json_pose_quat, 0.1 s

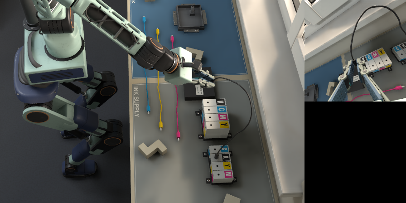R 496 -316 203, 69 6 -72, -18 -95 -25, 11. Base. Camera 196 -1036 1275, 9 53 -84, 99 -16 0
{"arm": {"position": [0.496, -0.316, 0.203], "rotation": [0.086, -0.917, 0.132, -0.366], "gripper": 0.011}, "base": [0.000, 0.000, 0.000]}

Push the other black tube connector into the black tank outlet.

{"arm": {"position": [0.492, -0.319, 0.170], "rotation": [0.030, -0.900, 0.083, -0.426], "gripper": 0.000}}
